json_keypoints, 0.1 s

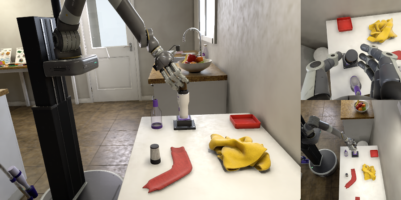R 676 -63 235, 61 -7 -79, -11 -99 0, 51, tips 0 -38 176, 30 36 178, 0 36 178, -30 36 178. Camera 750 -1204 496, -20 94 -29, 98 18 -7
{"arm": {"points": [602.1, -55.2, 328.9, 679.6, -28.3, 234.4, 672.2, -98.5, 234.7], "thumb": [0.0, -38.1, 175.9], "index": [30.3, 35.9, 177.7], "middle": [0.0, 35.8, 177.9], "ring": [-30.3, 35.9, 178.0]}}

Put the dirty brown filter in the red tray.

{"arm": {"points": [601.5, -55.2, 329.2, 678.9, -29.1, 234.8, 671.7, -97.3, 235.0], "thumb": [0.0, -36.1, 175.9], "index": [30.3, 34.0, 177.7], "middle": [0.0, 33.9, 177.9], "ring": [-30.3, 34.0, 178.0]}}
